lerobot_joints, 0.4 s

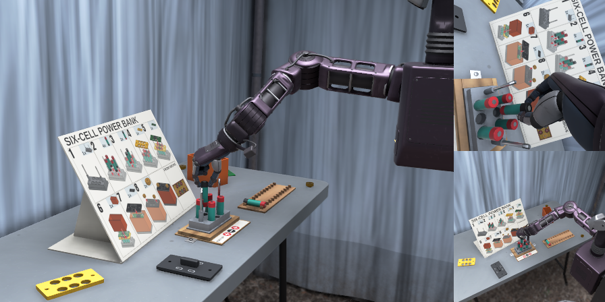R joints 98 6 -117 87 54 -58 66, 567 74 118, 16 -25 -96, 87 49 2, 6, tips 13 26 105, 13 53 105, 5 37 58, -8 35 51, -18 34 47. Torso joints 635. Base. Camera 98 1244 505, 32 -92 -23, -94 -34 3
{"j1.pos": 98.0, "j2.pos": 5.5, "j3.pos": -116.8, "j4.pos": 86.8, "j5.pos": 53.5, "j6.pos": -57.6, "j7.pos": 65.8, "grip.pos": 8, "thumb_x.pos": 12.9, "thumb_y.pos": 26.2, "thumb_z.pos": 104.6, "index_x.pos": 13.1, "index_y.pos": 53.1, "index_z.pos": 105.2, "middle_x.pos": 5.4, "middle_y.pos": 36.9, "middle_z.pos": 58.2, "ring_x.pos": -7.9, "ring_y.pos": 34.8, "ring_z.pos": 51.3, "little_x.pos": -18.2, "little_y.pos": 33.7, "little_z.pos": 46.9, "t1.pos": 635.0, "forward.pos": 0.0, "left.pos": 0.0, "turn_left.pos": 0.0}

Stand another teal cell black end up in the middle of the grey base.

{"j1.pos": 94.0, "j2.pos": 4.9, "j3.pos": -117.8, "j4.pos": 84.8, "j5.pos": 49.5, "j6.pos": -56.5, "j7.pos": 67.3, "grip.pos": 0, "thumb_x.pos": 12.6, "thumb_y.pos": 30.9, "thumb_z.pos": 103.4, "index_x.pos": 13.7, "index_y.pos": 48.5, "index_z.pos": 104.0, "middle_x.pos": 5.4, "middle_y.pos": 36.9, "middle_z.pos": 58.5, "ring_x.pos": -8.0, "ring_y.pos": 34.4, "ring_z.pos": 51.5, "little_x.pos": -18.0, "little_y.pos": 33.8, "little_z.pos": 46.9, "t1.pos": 635.1, "forward.pos": 0.1, "left.pos": 0.0, "turn_left.pos": 0.0}
